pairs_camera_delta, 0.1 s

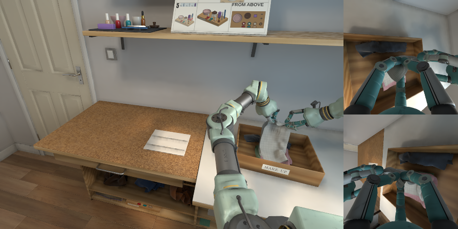R 579 45 943, -52 30 80, 41 91 -8, 3, tips 0 -10 143, 8 2 144, -9 5 143. L 506 21 958, 59 53 61, 77 -60 -23, 0, tips 0 8 148, 6 -1 148, -8 -5 150. Base. Camera 666, 1 -88 -47

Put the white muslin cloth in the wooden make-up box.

R: position x=+6 y=+9 z=+23 rotation rx=+1.4 ry=+0.6 rz=-0.1 grip=-3 thumb thumb_x=+0 thumb_y=+4 thumb_z=-2 index index_x=-8 index_y=-2 index_z=-4 middle middle_x=+8 middle_y=-4 middle_z=-4 | L: position x=+6 y=+9 z=+23 rotation rx=+1.5 ry=-0.2 rz=-0.6 grip=+8 thumb thumb_x=+0 thumb_y=-14 thumb_z=-8 index index_x=-18 index_y=+8 index_z=-11 middle middle_x=+22 middle_y=+13 middle_z=-14 | base forward=+0 left=+0 turn_left=+0.0
